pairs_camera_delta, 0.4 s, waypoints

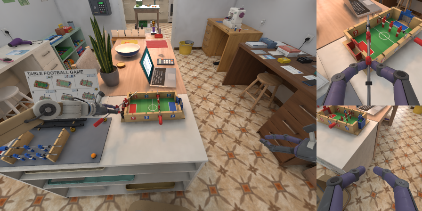R 426 133 492, -36 -2 93, 89 -33 33, 15, tips 0 -16 146, 0 16 146. L -235 17 696, 42 1 91, 84 38 -40, 5, tips 0 10 145, 0 -12 145. Base. Head 7 45. Camera 652, 0 -71 -71

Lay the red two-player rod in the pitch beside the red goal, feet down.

R: position x=+0 y=+0 z=+0 grip=-1 thumb thumb_x=+0 thumb_y=-1 thumb_z=+0 index index_x=+0 index_y=+0 index_z=+0 | L: position x=+54 y=-38 z=+44 rotation rx=+0.2 ry=-18.5 rz=-18.2 grip=-5 thumb thumb_x=+0 thumb_y=-24 thumb_z=-14 index index_x=+0 index_y=+35 index_z=-22 | base forward=+0 left=+0 turn_left=+0.0
